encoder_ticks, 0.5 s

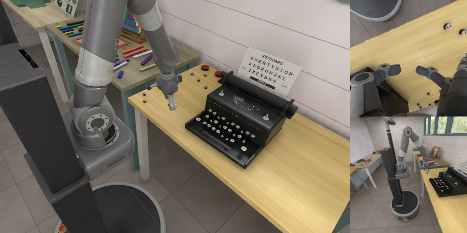R joints 12 13 23 136 -11 24 -58, 464 82 73, 17 9 -98, 39 91 15, 34, tips 0 -30 158, 30 125 157, 0 27 160, -30 124 157. Torso joints 683. Base. Camera -136 -576 784, 52 53 -67, 74 -67 5
2187,2199,2308,3596,1920,2326,1383,34,0,-30,158,30,125,157,0,27,160,-30,124,157,683,0,0,2048

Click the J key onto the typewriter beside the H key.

1905,2248,2214,3532,1855,2413,1888,35,0,-31,159,30,124,157,0,27,160,-30,125,157,683,0,0,2048
